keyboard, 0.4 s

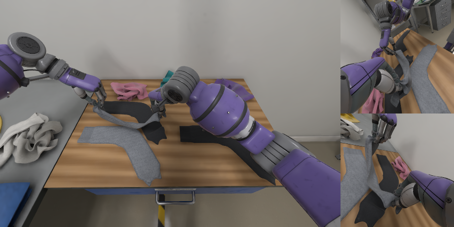R -46 406 344, -1 100 0, -59 0 80, 0, tips 15 38 126, 23 51 126, 4 51 126, -12 47 122. L -270 361 348, 0 100 -1, -99 0 -10, 0, tips 16 -42 124, 19 -58 126, 3 -50 126, -12 -47 122. Base. Head 0 50. Camera 1303, 0 77 64, 100 0 0

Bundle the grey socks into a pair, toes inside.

R> d1 r34 s28 e4 L> a2 w1
